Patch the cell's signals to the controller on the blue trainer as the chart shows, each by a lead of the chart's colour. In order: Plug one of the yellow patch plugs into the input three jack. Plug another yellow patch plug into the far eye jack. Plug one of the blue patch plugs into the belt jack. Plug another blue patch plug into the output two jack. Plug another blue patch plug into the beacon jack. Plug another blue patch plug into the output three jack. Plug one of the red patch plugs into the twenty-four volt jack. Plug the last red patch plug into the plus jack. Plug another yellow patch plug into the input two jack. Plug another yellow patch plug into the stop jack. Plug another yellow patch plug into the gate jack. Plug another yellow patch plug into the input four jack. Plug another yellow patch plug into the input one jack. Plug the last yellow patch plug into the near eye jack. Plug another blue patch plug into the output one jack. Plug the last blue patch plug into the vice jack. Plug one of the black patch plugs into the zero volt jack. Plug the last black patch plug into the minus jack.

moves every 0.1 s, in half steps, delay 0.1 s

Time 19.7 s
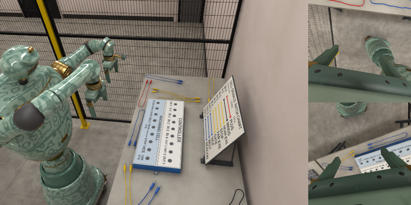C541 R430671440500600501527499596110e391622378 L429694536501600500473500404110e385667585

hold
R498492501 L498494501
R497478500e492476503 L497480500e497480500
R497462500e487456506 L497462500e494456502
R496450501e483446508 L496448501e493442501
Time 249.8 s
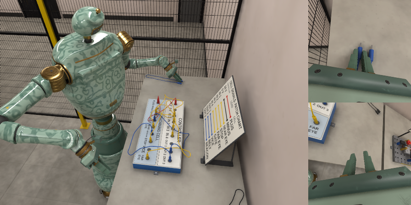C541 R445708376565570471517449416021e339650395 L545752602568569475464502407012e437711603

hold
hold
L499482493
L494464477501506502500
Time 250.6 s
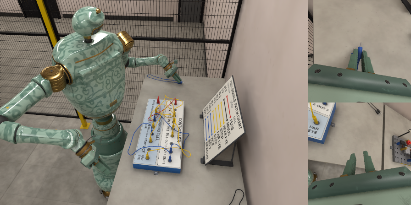C541 R445708376565570471517449416021e339650395 L542742584564567462442510419012e435708606

L479424402511556481500
L479420402511556478500
L479422407511556476500
L479428407512556473500
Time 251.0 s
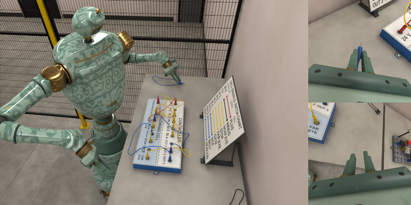C541 R445708376565570471517449416021e339650395 L538728566556563446420524445012e438704612

L479434409511556468500
L482438412512554467500
L483444414511552466500
L483456414511550466500
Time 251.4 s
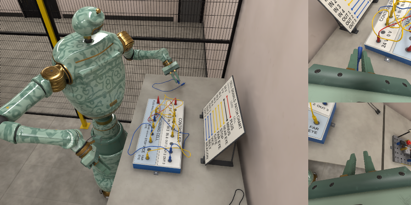C541 R445708376565570471517449416021e339650395 L535714547545558432413547483012e448699617

L483472417513550464500
L484486418513548462500e565484505
L485494420510548461500e566484499
L485498420510546461500e568486492
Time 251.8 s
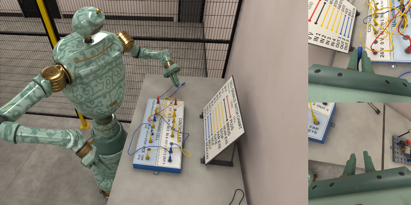C541 R445708376565570471517449416021e339650395 L531709528533554423429568517012e461696619

L486498422510546458500
L485500423512544457500
L486500424512544457500
L487500423512544457500
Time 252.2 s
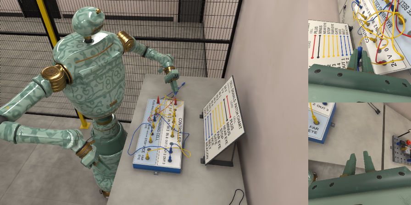C541 R445708376565570471517449416021e339650395 L528709509521553418467583545012e480692615

L489500425512544457500
L489498425511542456500
L489498425511542456500
L489498425511542456500
